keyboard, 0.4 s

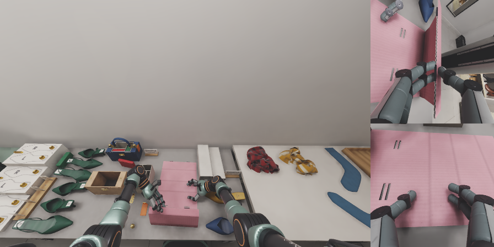R 30 903 303, -70 71 9, 3 -10 99, 60, tips 0 -39 145, 12 38 147, -12 38 146. L -129 799 184, 60 59 -54, -3 -66 -75, 0, tips 0 18 144, 12 0 145, -12 3 141. Base. Head 0 43. Camera 925, 0 68 73, 100 0 0

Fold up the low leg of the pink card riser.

L> a1 f34 s13 k7 j1 thumb 0 -2 -1 index 0 -6 6
